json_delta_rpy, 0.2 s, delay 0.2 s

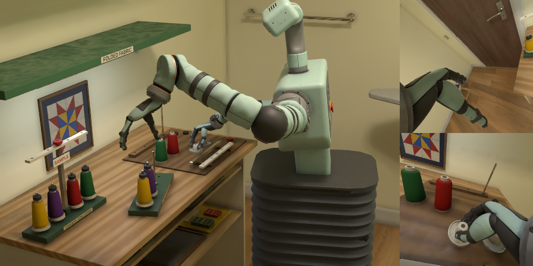R 470 -372 32, 26 42 -87, 85 -53 0, 19, tips 13 23 105, 18 55 105, 3 55 106. L 409 522 395, 0 0 -100, -71 -71 0, 81, tips 13 10 103, 18 -89 104, 3 -90 105. Base. Camera -64 1917 948, 21 -92 -34, -98 -21 -3

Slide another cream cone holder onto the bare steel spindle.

{"right": {"position": {"x": -0.6, "y": 0.2, "z": 2.7}, "grip": 0.02, "thumb": {"thumb_x": 0.2, "thumb_y": 4.7, "thumb_z": -1.4}, "index": {"index_x": 0.0, "index_y": -2.2, "index_z": 0.0}}}
